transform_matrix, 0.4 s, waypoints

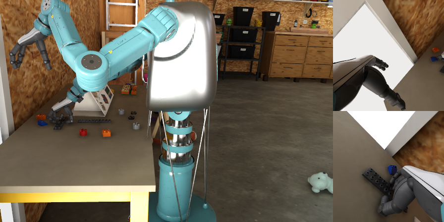R 558 68 717, 0 0 -100, 96 28 0, 26, tips 16 18 106, 16 75 107, 6 43 74. L 501 328 1040, 0 0 -100, -100 -8 0, 96, tips 15 12 123, 21 -106 124, 4 -106 125. Base. Camera -130 1251 1223, 14 -94 -31, -98 -17 5
right matrix: -0.282 0.959 0.001 0.558 0.959 0.282 -0.001 0.068 -0.001 0.000 -1.000 0.717; gripper: 0.026; thumb: 0.016 0.018 0.106; index: 0.016 0.075 0.107; middle: 0.006 0.043 0.074
left matrix: 0.081 -0.997 0.002 0.501 -0.997 -0.081 0.004 0.328 -0.003 -0.002 -1.000 1.040; gripper: 0.096; thumb: 0.015 0.012 0.123; index: 0.021 -0.106 0.124; middle: 0.004 -0.106 0.125
base: 0.000 0.000 0.000

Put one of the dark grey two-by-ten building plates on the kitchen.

right matrix: -0.283 0.959 0.001 0.558 0.959 0.283 0.000 0.068 -0.001 0.001 -1.000 0.713; thumb: 0.017 0.020 0.106; index: 0.016 0.074 0.108
left matrix: 0.081 -0.997 0.002 0.501 -0.997 -0.081 0.003 0.328 -0.003 -0.003 -1.000 1.041
